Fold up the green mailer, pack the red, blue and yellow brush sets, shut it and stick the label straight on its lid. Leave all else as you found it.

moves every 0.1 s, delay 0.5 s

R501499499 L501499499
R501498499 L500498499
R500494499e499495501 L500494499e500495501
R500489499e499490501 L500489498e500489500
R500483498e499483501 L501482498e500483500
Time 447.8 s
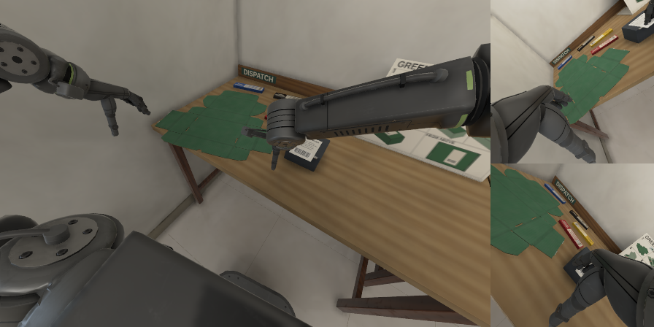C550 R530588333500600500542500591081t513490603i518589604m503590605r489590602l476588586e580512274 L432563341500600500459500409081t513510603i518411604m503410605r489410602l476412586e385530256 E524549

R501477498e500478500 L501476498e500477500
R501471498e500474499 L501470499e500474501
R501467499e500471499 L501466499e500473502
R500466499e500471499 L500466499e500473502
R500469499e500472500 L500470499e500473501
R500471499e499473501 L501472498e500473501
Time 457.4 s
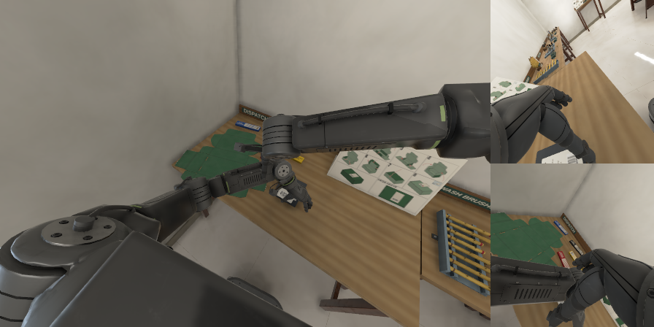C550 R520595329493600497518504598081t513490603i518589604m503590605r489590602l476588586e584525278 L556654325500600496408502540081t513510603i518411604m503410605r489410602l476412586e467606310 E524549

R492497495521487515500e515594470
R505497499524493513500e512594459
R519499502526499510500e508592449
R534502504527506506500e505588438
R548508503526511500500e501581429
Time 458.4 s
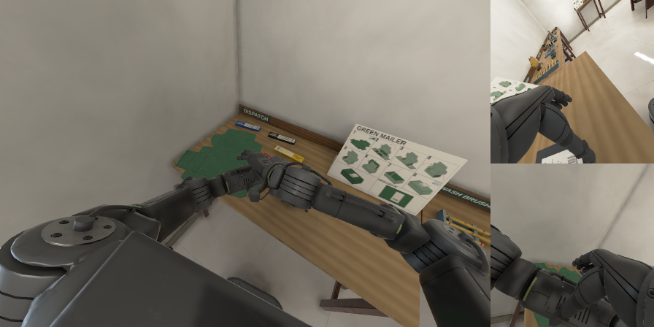C550 R506598325459587528477460589081t513490603i518589604m503590605r489590602l476588586e597590264 L556654325500600496408502540081t513510603i518411604m503410605r489410602l476412586e467606310 E524549

R601611453476541456500e477524422 L499499499
R588630436465544458500e473518435
R544613431473535476500e474513448
R496584436488523496500e476509458
R462560445501513511500e479506465
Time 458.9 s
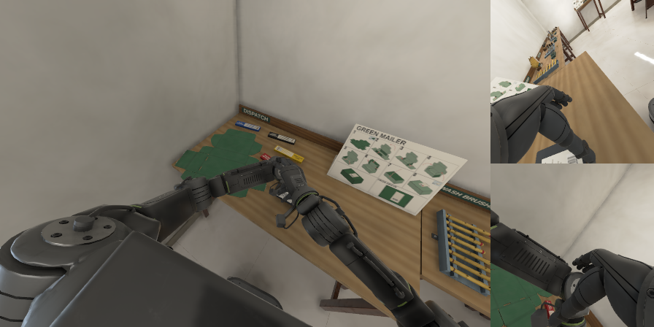C550 R534606324483579559489439578081t513490603i518589604m503590605r489590602l476588586e595614231 L556654325500600496408502540081t513510603i518411604m503410605r489410602l476412586e467606311 E524549

R449544452506508518500e482503470
R448534457508504519500e485501474
R453525462507502518500e488500478
R460519468506501516500e491499482
R468513474504500513500e493499486
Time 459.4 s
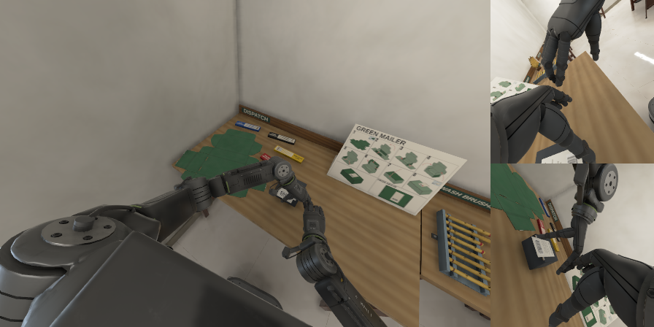C550 R562647302539588528511465593081t513490603i518589604m503590605r489590602l476588586e586621205 L556654325500600496408502540081t513510603i518411604m503410605r489410602l476412586e467606311 E524549

R478508481503500509500e495499490
R487504488501500506500
hold
hold
R499500499500500500500
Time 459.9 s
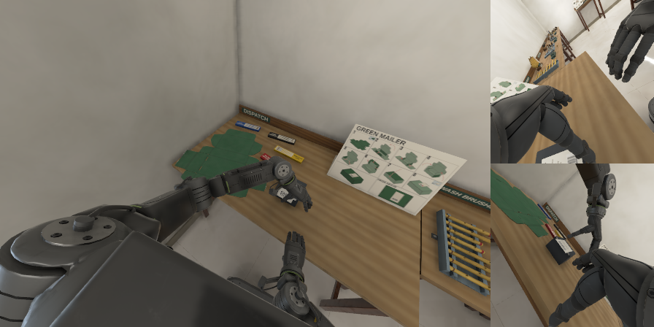C550 R543661286520592535526461588081t513490603i518589604m503590605r489590602l476588586e580622195 L556654325500600496408502540081t513510603i518411604m503410605r489410602l476412586e467606311 E524549

hold
hold
hold
hold
hold
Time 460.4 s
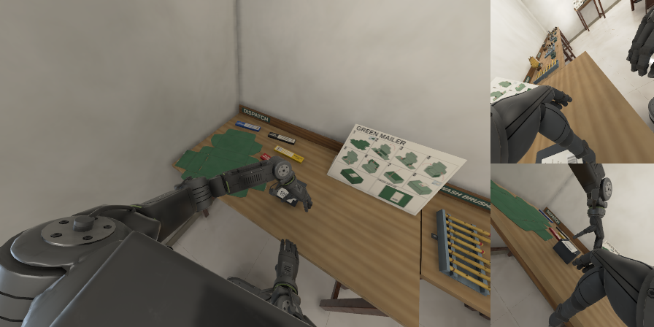C550 R537664281512592537529461587081t513490603i518589604m503590605r489590602l476588586e579621192 L556654325500600496408502540081t513510603i518411604m503410605r489410602l476412586e467606311 E524549

R499499499
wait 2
R499499499m500499500
Ri499500500m500487500r500493501l500499501
Ri497500500m500460488r500468497l501483506
Ri496500500m501453471r501447476l505456499
Ri496500500m502463460r502453458l506447476
Rm502483468r502475460l504463460
Rr500496476
Rr500500493l500501485
Rr500500495l501501495
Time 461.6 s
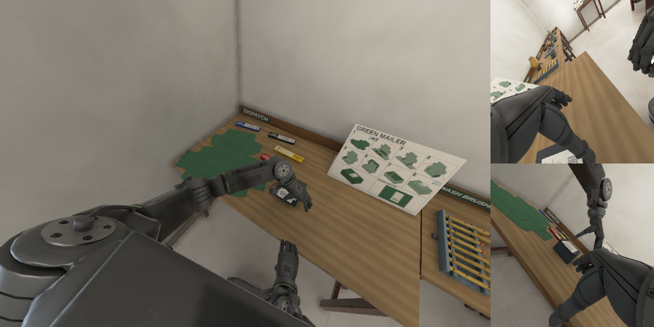C550 R537664281512592537529461587080t513490603i517589604m503574604r489580603l476584588e579621192 L556654325500600496408502540081t513510603i518411604m503410605r489410602l476412586e467606311 E524549

Rr501500498 B502501501
B508506505
Rr500500499l500500499 B516512510
B524519515
B531524520
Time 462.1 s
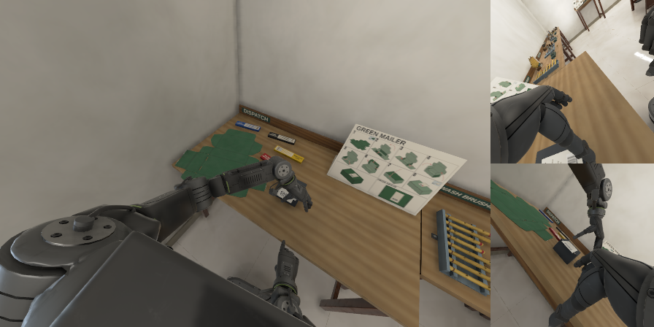C550 R536664281512592537529461587060t513489603i513588604m505536563r491534558l482533553e579621192 L556654325500600496408502540081t513510603i518411604m503410605r489410602l476412586e467606311 E524549

B538530525
B543534528
B547537531
B550540533
B552542534
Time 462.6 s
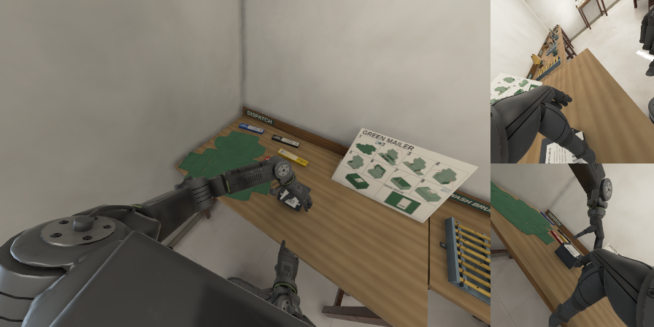C550 R536664282512592537529461587060t513489603i513588604m505536563r492534556l482533550e577622197 L555654326500600496408501540081t513510603i518411604m503410605r489410602l476412586e465606315 E524549

B553542534
B552541534
B550540532
B546537530
B541533527
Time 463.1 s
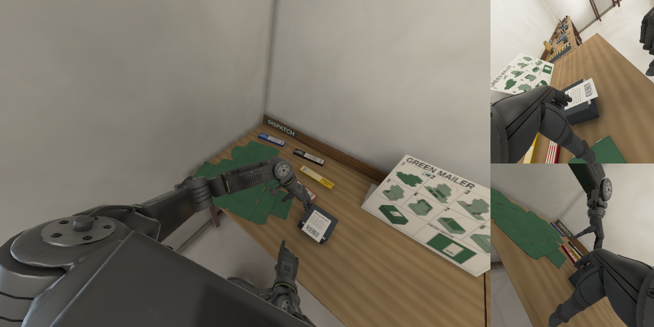C550 R536664282512592537529461587060t513489603i513588604m505536563r492534556l482533550e578621193 L556654326500600496408501540081t513510603i518411604m503410605r489410602l476412586e467606311 E524549

B536528524
B530523519
B522517514
B514511509
hold
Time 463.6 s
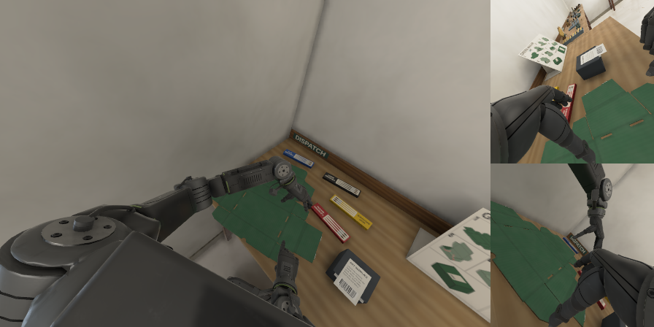C550 R536664281512592537529461587060t513489603i513588604m505536563r492534556l482533550e578621191 L556654325500600496408502540081t513510603i518411604m503410605r489410602l476412586e467606310 E524549

hold
hold
hold
hold
hold
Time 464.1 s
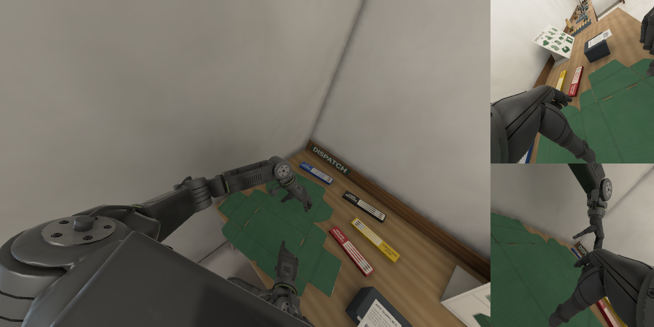C550 R537664280513592536529461587060t513489603i513588604m505536563r492534556l482533550e579621190 L556654324500600495408502540081t513510603i518411604m503410605r489410602l476412586e467606309 E524549

hold
hold
hold
R484516493t500505501i500495501 L500521499
R469532488t500509500i500489496 L500543500
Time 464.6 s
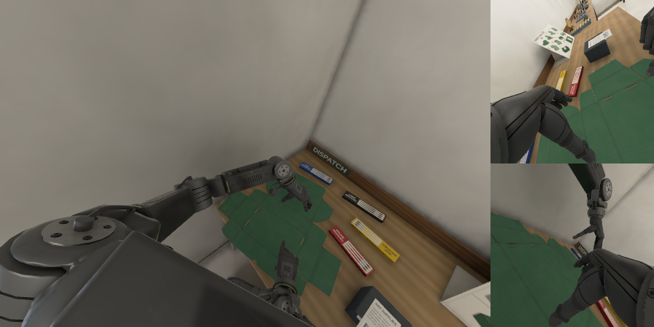C550 R536664281512592537529461587060t513489603i513588604m505536563r492534556l482533550e578621193 L556654326500600496408501540081t513510603i518411604m503410605r489410602l476412586e467606311 E524549

R461543486t500511496i500488492 L499561500
R464545486t500513489i500490489 L499566500
R476542491t500512487i500492488 L499563499
R488538496t500507491i500497494e487505511 L500556499
R497526499t500504495i500497496 L500543499
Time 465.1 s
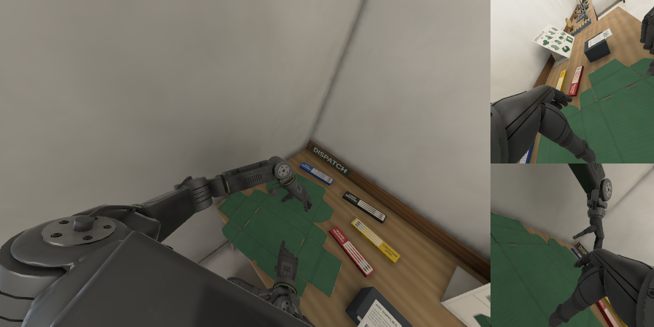C550 R536664281513592537529461587059t513490603i513587605m505536563r492534556l482533550e578622192 L556655326500600496408502540081t513510603i518411604m503410605r489410602l476412586e468606311 E524549

R500514500t500505499i501495499m500500499r500500499l500500499 L499530498
Rt500501499i500499499r500500499l500499500 L499517498
Rt500507499i501493499l500500499
Rt500499499i500502500r500500501l500500501
Rt500498500r500500501 L499504499501500501500
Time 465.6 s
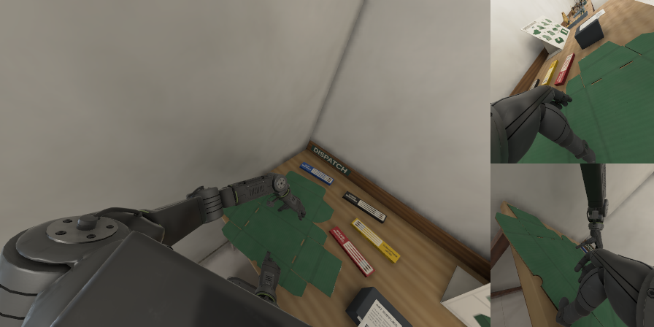C550 R524683277513592537529461587031t513509592i513569592m505536563r492534556l482533550e566625195 L556681326500600495408502540081t513510603i518411604m503410605r489410602l476412586e480609303 E524549

hold
Lm500500501
R500501500
R501504501
R502507502 L499504499
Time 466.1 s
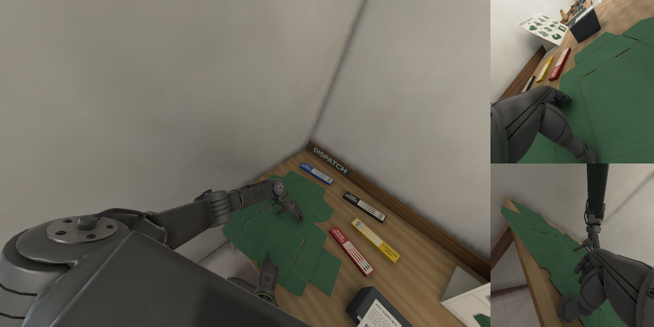C550 R524685278513592537529461587024t513514590i514564591m505536562r492534555l482533550e567626196 L557686326501600496408503540081t512511603i518411604m503410604r489410602l476412586e483609302 E524549

R504507505 L499505499m500500502
R505504506
R505499506 Lm499500502
R504495504
R503490503
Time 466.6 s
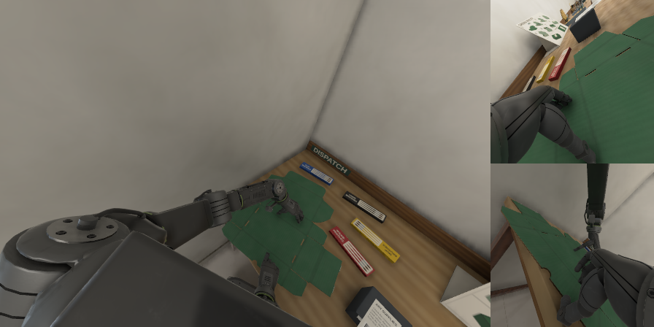C550 R524686278513592537529461587029t513510591i513568591m505536562r492534556l482533550e566626196 L557686326502600496408503540081t513511603i518411604m504410604r489410602l476412586e482610302 E524549

R503485503
R503479503t499502499
R504474504
R505468506t498503499
R506465508
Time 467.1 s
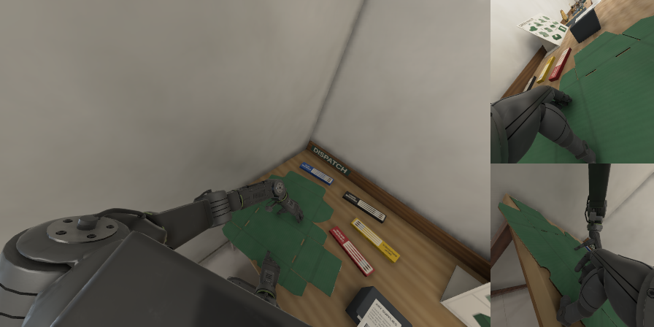C550 R526687280512592537529461587030t514509591i513568591m505536562r492534556l482533550e567626197 L557686326502600496408503540081t513511603i518411604m504410605r489410602l476412586e483610302 E524549

R508462511t497504499e511498500 Lt501500500
R510460513
R512459516
R513463516t497504498e505499500
R506484508e495499493 Lt502500500
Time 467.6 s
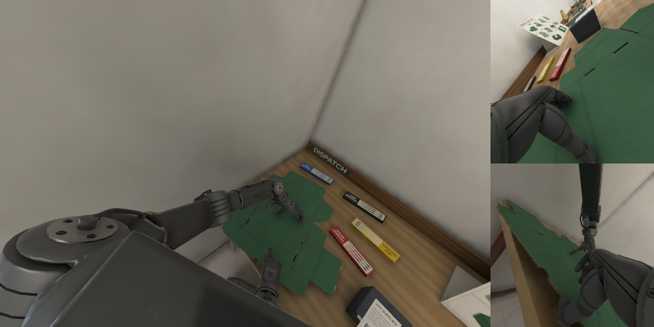C550 R527678280512592537529461587031t514509591i513568591m505536562r492534556l482533550e569625195 L557686327502600497408503540081t512511603i518411604m503410605r489410602l476412586e483610302 E524549

R499509498e490500490 Lm501501501
R494528492t497503499 Lt503500500
R493536490
R493537490 Lm502501501
R494536491
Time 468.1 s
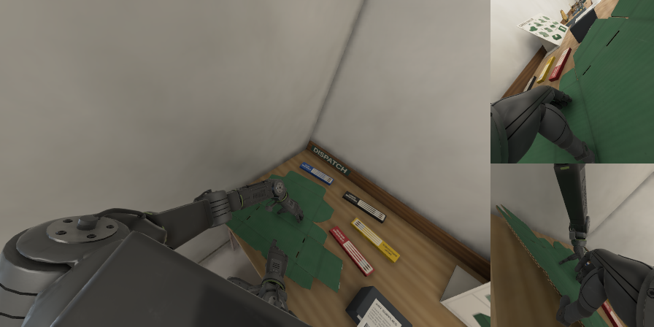C550 R530662285512592536529462588029t514510591i513568591m505536562r492534556l482533550e572624195 L557686327502600497408503540081t511510603i518411604m502410605r489410602l476412586e483610302 E524549

R494533491 Lt503500500
R495530491t498501499
R495528492t498500500 Lt503499500
R496526494t500498500 Lm501502501
R501521500t502498501 Lt502498501
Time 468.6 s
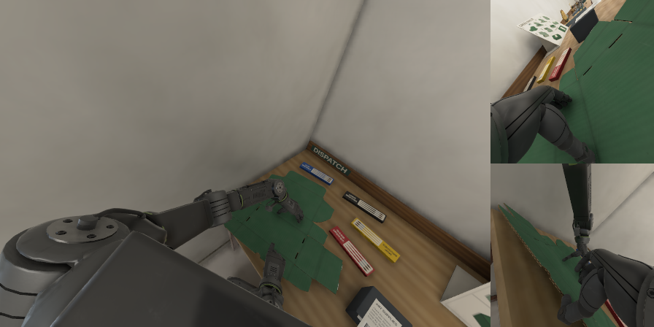C550 R527672281513592537530461587028t513512590i513568591m505536562r492534556l482533550e567625192 L557686327502600497408503540081t512511603i518411604m503410605r489410602l476412586e483610302 E524549

R506514507t502498501 Lt502497501
R509504512
R510497512 Lt502496501m500502501
R508495509 Lt502496501
Lt502495501
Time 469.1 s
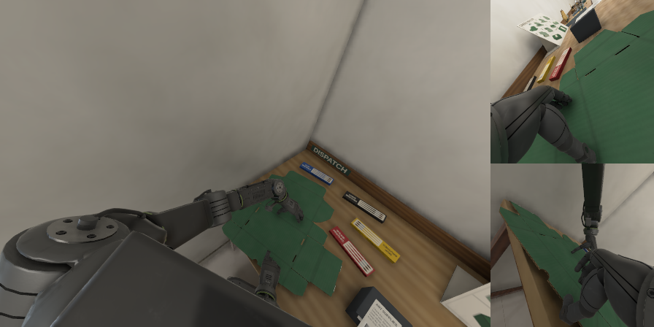C550 R525683278513592537529461587027t511513590i513568591m505536562r492534556l482533550e564625193 L557686326502600496408504540081t513511603i518411604m504410605r489410602l476412586e482610302 E524549

Lt502496500m500503501
Lt502497500
Rt499500499
Lm500504502
hold
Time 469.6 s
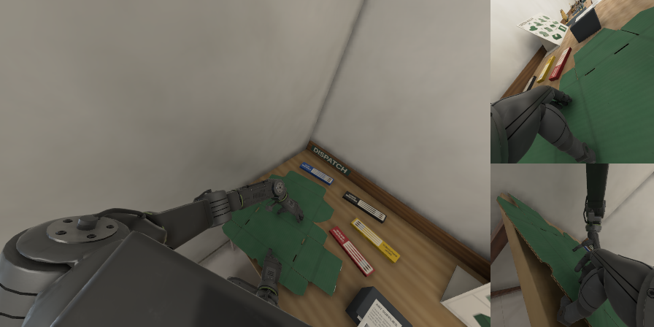C550 R528685282513592537529461587029t513510591i513568591m505536562r492534556l482533550e565626195 L557686326502600497408503540081t513510603i518411604m504409605r489410602l476412586e482610302 E524549

hold
Rt501500500 Lm500504502
R501501500t501500500
hold
Lm500505502
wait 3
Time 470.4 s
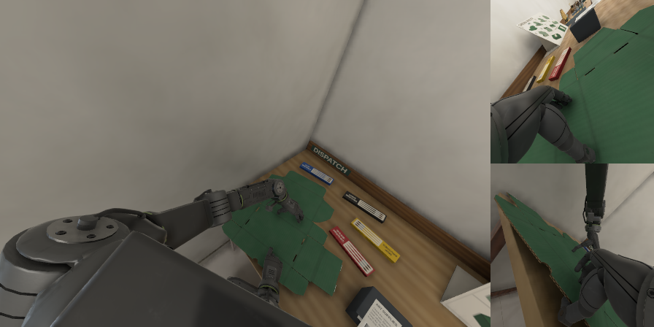C550 R528685282513592537529461587029t513511591i513568591m505536562r492534556l482533550e566626195 L557686326502600497408503540081t513509603i518411604m503409605r489410602l476412586e483609302 E524549

hold
Lt501497501
Lm500505502
hold
hold
hold
Lt500497500
Lm501505502
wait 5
Lm500506502
hold
hold
Lm500506501
hold
L498504498
L495493498
L489483497m501506502
L471480495500501501500t500500501
R499499499 L452483492500503501500t499503501m500498500
L437490489500504500500m500495499
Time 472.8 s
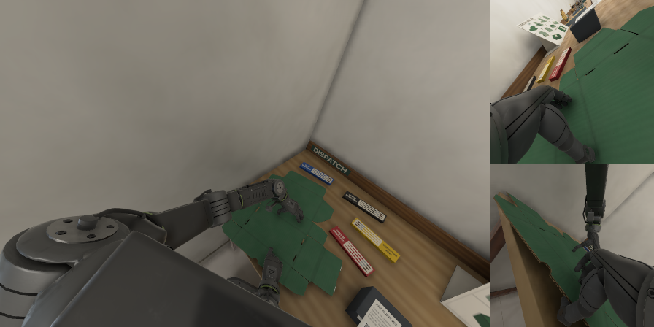C550 R528685282513592537529461587029t513511591i513568591m505536562r492534556l482533550e565626195 L557686326502600497408503540081t513509602i518411604m503410605r489410602l476412586e482610302 E524549

L435496489499504500500t500502500e434503499
L450507492499503500500t500501500m500497499
L469518495
R501499500 L485522497
R502497501500502500500 L494520498
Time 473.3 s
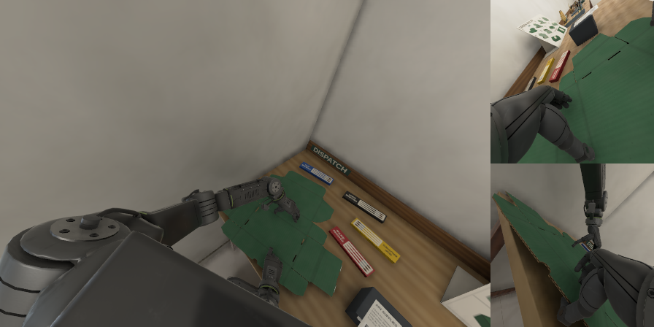C550 R528685282512592537529461587029t513511591i513568591m505536562r492534556l482533550e565626194 L549682325500600497409502541081t513508603i518411604m504415607r489410602l476412586e469612303 E524549

R505491503501507500500
R507484507500511500500e493502502 L498510498
R510478513500513500500 Lm499500501
R512475518500513500500 Lt501498501
R516476524500513500500t499503499
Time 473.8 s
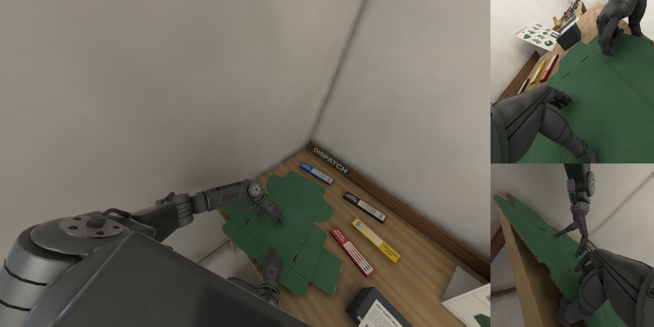C550 R528685282513592537529461587029t513511591i513568591m505536562r492534556l482533550e566626195 L532685323500600496410502544081t512511603i518411604m504410605r489410602l476412586e454614302 E524549

R518479528500513500500
R521485531499513501500t500504498
R523491532498512501500 Lt502498501m501501502
R524499532497511502500
R524507531495509503500
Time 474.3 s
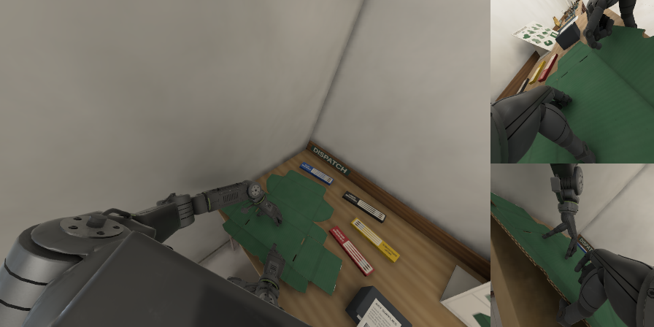C550 R531679285517592535540461583031t513508591i513568591m505536562r492534556l482533550e563626197 L532686324501600497410503544081t512512603i518411604m503410604r489410602l476412586e455614303 E524549

R521513527495506504500e500503525 Lt502498501
R517516522495503504500t501502499e503502522 Lm502502502
R512513514
hold
hold
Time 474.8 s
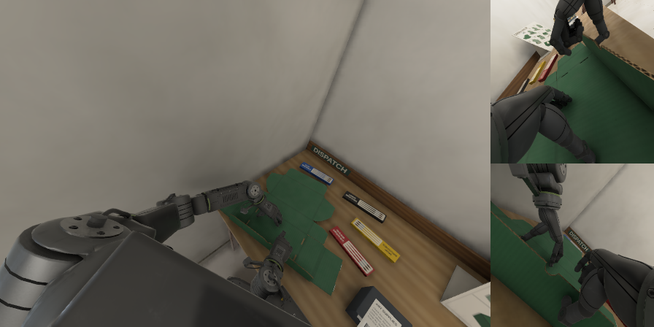C550 R539674296522593531553462576029t512511591i513568591m505536562r492534556l482533550e559628203 L532686324502600496410503544081t512511603i518411604m503410605r489410602l476412586e455614302 E524549

Rt501500499
hold
Rt501500500 Lm503503502
Lt503499501
L499508498500501503500m503503501
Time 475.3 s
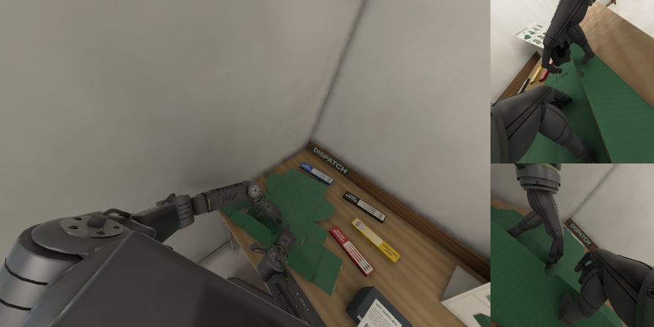C550 R545678302519595524559469575028t513512590i513568591m505536562r492534556l482533550e560629210 L532686324502600497410504544081t512510603i518411604m503409605r489410602l476412586e455614302 E524549

Rt501500500
Lm503504501
hold
hold
hold
Lm504504502
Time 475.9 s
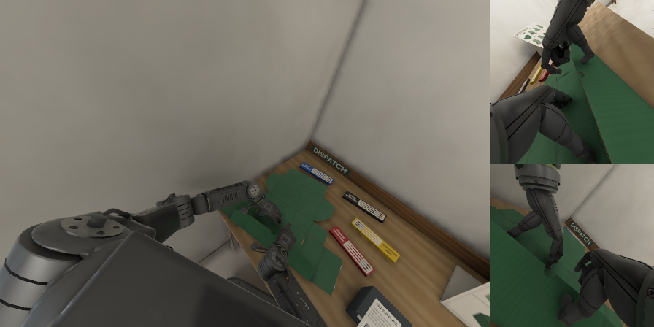C550 R545678303519595524559470575029t513511590i513568591m505536562r492534556l482533550e560629210 L532686324502600497410504544081t512510603i518411604m503409605r489410602l476412586e455614302 E524549

Rt502500500
hold
Lm504505502
Rt502501500
hold
Lt503498501
hold
hold
Lm504506502
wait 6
Lm504507502
hold
hold
hold
hold
Lt502498501
Lm505507502
hold
hold
hold
Lm503507502
Rt501501500
hold
Lm501507502
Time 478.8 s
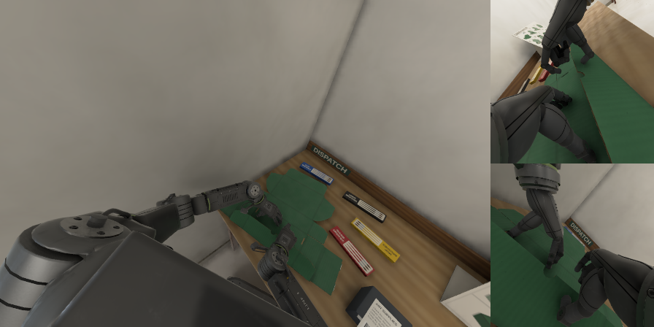C550 R545678303519595524559470575029t513510591i513568591m505536562r492534556l482533550e560629210 L532686324502600497410503544081t513511603i518411604m504410605r489410602l476412586e455614302 E524549

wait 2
Lm500507503
hold
Rt501501499 Lm499507503
Lm499507502
Lt503498501
L499508500m499507502
Lt504498501m498506502
hold
L499508500m498506501
hold
Lm498506501
Lt505498501
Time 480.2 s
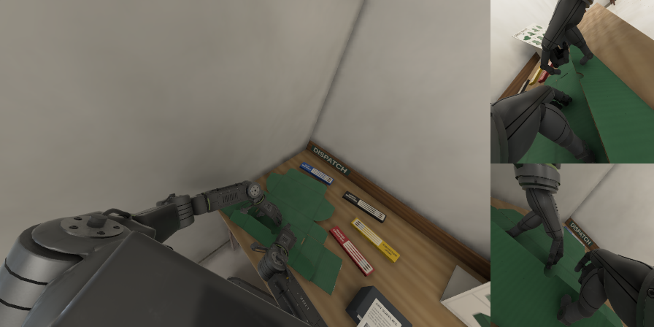C550 R545678303519595524559470575029t513511590i513568591m505536562r492534556l482533550e560629210 L532686324503600497411504545081t512511603i518411604m505411606r489410602l476412586e455614303 E524549

Rt501500500 Lm498506502
hold
hold
Lt505497501m497506502
hold
hold
hold
Lt505497501
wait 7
Lt504496501
Lm497506503
hold
hold
Lt503496501
hold
hold
Lt503495501m497507501
R502502502
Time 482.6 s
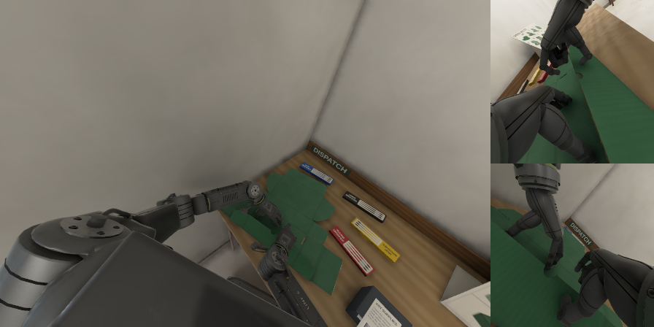C550 R545678303519595524559470575029t513511590i513568591m505536562r492534556l482533550e560629210 L532686323502600496411504545081t514510603i518411604m503410606r489410602l476412586e455614303 E524549

R498494496502500498500
R493484490504499497500 Lt503494502
R487477483506497496500t501500500
R483474479506495496500 Lt502494501
R484470481505494497500 Lt501495501
R488467486503495498500t499500500e494496477 Lt501496500
R493475491e492497482 Lt501497500
R497485496e492498489 Lt500497500
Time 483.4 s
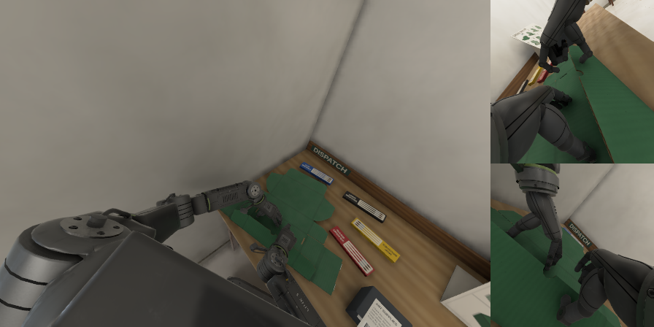C550 R544676302520595525558468575029t514510591i513568591m505536562r492534556l482533550e560628208 L532686323502600496411503546081t514510603i518411604m504410605r489410602l476412586e455614302 E524549

hold
Lt500496501
hold
hold
hold
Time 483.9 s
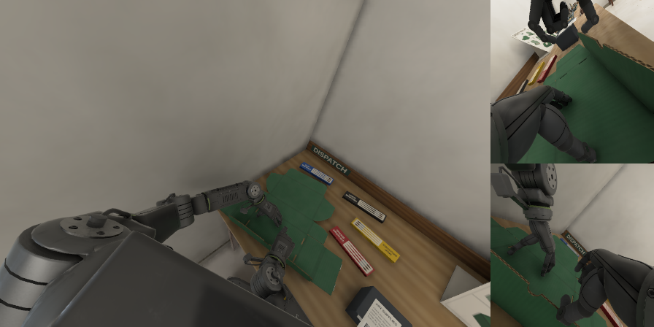C550 R538665295522592532552461576029t513510591i513568591m505536562r492534556l482533550e558627200 L532686323502600496411503546081t514510603i518411604m504410605r489410602l476412586e455614302 E524549

Lt499495501
R501501501
R501501502
hold
Lt499496501
hold
Lt498496501m496508503
hold
Lt498495501
hold
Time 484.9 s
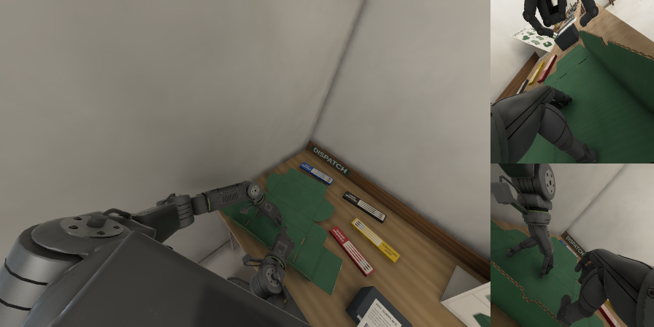C550 R538663295522592532552461576029t513510591i513568591m505536562r492534556l482533550e557627199 L532686323502600496411503545081t514510603i518411604m504410605r489410602l476412586e455614302 E524549

hold
hold
Lm497508502
hold
hold
hold
Lm497508501
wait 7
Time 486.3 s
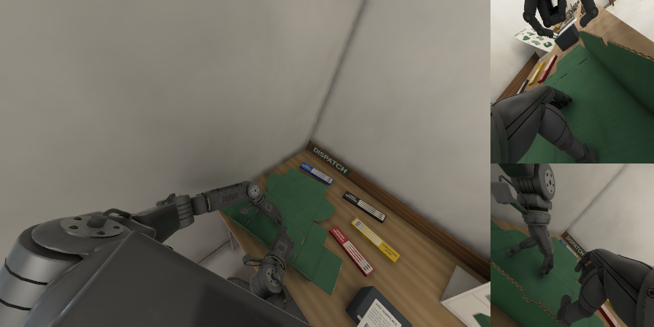C550 R538663295522592532552461576029t513510591i513568591m505536562r492534556l482533550e557627199 L532686323502600496411503545081t513510603i518411604m503410605r489410602l476412586e455614302 E524549

hold
Lt498495501
Lm497508503
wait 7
Lm498508502
hold
hold
hold
hold
hold
R522500510494501504500t499497502i499504503 L499498500500498502500
R544498520488502508500t499492508i499510509 L499489498500495502500
R561496529484503511500t500488512i500514513e520502523 L499486495500490502500m498508501
R566495531482503513500t498484510i500515509e518502529 L499487491500486502500t500502500m500501500
R565495532483503513500t502486505i501510503e520500536 L496492486500481501500t501504500m502495499
R563496533484503512500t501492501i500505500e525498543 L495496483500478500500t501505500m502493499
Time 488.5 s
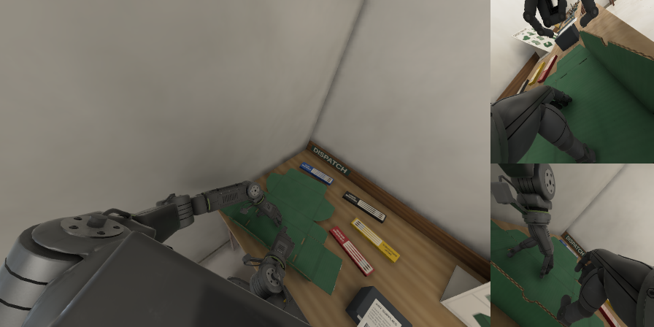C550 R538663295522592532552461576029t513510591i513568591m505536562r492534556l482533550e557627199 L532686323502600496411503545081t513510603i518411604m503410605r489410602l476412586e455614302 E524549

R561500536487502510500t501497500 L495498483500477500500
R560504540488502509500t499499500i500501500 L496500484500477500500t501501500m501497499
R557508544491501507500 L497504485500479500500m500499499
R555511546493501506500e528484554 L497509487500481499500
R553513547494501505500e527480555 L498513490500487499500
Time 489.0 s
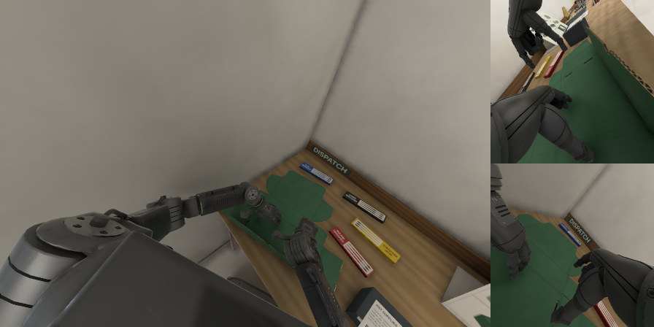C550 R563663306506599508560490580059t513491603i513588604m505536562r492534556l482533550e566628210 L530682319500600496404501526081t512510603i518411604m503413606r489410602l476412586e445615298 E524549

R553514548495501504500 L498515494
R553515549496500503500e521470560 L499511497501497500500
R550514547496500503500e516465561
R536510534
R521505518
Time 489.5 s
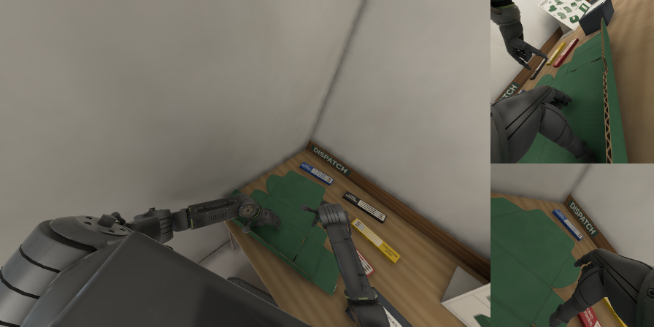C550 R584666321496600495561506579061t512490603i513589604m505536562r492534556l482533551e574625226 L529684314501600496400501501081t512511603i518411604m503410605r489410602l476412586e440618292 E524549

Lm500500501
hold
Lm500500502
R500501500 Lt501499500
hold
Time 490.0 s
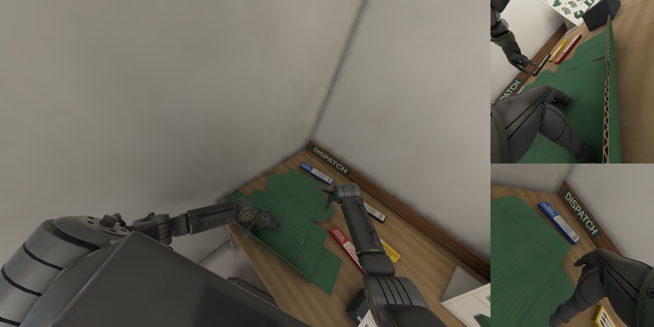C550 R602671338491599489561514578060t512490603i513589604m505536562r492534556l482533551e583614249 L529686313503600497400503496081t512511603i518411604m504410604r489410602l476412586e440619289 E524549

hold
hold
Lt501499501
Ri501500500m500500502
Ri502500500m499503515r500498507l501499502 Lt502499501
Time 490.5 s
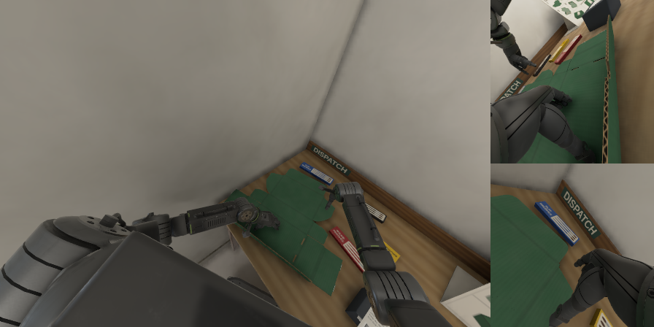C550 R604672339492599489561514578060t512490603i513589604m505536562r492534556l482533551e583612251 L529686313503600498400503496081t512511603i518411604m503410605r489410602l476412586e440619289 E524549

Ri504500500m498519535r499505528l501499517
Ri504500501m498538539r496532545l498516537 Lt502498500
Rm499546528r498553538l493544536
Rm500537510r498552519l493554519
Rm500521501r501530502l496537502
Rr501512498l500519494 Lm499500501
Lt501500501
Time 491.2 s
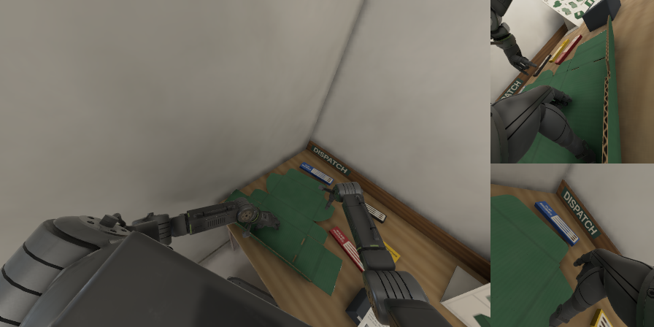C550 R604672339492599489561513578064t512490603i516589604m504543587r491533573l483530560e583612251 L529686313504600498400504496081t513511603i518411604m504410605r489410602l476412586e439619289 E524549

Rl500505497
Rm500501500r500501500l500502499
hold
hold
R501511500497500502500
